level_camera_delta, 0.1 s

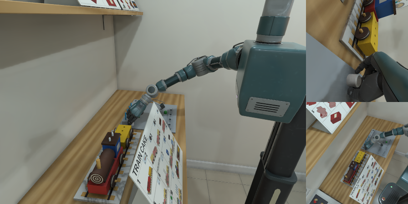R -111 586 950, -46 87 19, -39 0 -92, 22, tips 15 21 125, 16 73 126, 6 44 74, -10 40 66, -21 39 60. Base. Camera 615, 1 43 90, 100 -3 0

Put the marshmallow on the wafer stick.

R500500500500500500499t500502500i500498500m500500500r500500500l500500500 B500500500
